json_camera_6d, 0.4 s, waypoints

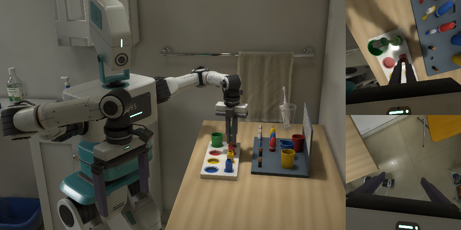R -123 215 1056, 4 94 35, -67 28 -69, 128. L 251 110 1774, 4 94 35, 93 9 -36, 13. Base. Camera 816, -4 -94 -35
{"right": {"position": [-0.123, 0.215, 1.056], "rotation": [0.743, 0.208, -0.636, -0.668, 0.283, -0.688], "gripper": 0.128}, "left": {"position": [0.251, 0.110, 1.774], "rotation": [0.365, -0.338, 0.868, 0.930, 0.091, -0.355], "gripper": 0.013}, "base": [0.000, 0.000, 0.000]}

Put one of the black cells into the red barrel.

{"right": {"position": [-0.123, 0.215, 1.056], "rotation": [0.743, 0.209, -0.636, -0.668, 0.283, -0.688], "gripper": 0.128}, "left": {"position": [0.251, 0.110, 1.774], "rotation": [0.364, -0.339, 0.868, 0.930, 0.092, -0.355], "gripper": 0.028}, "base": [0.000, 0.000, 0.000]}
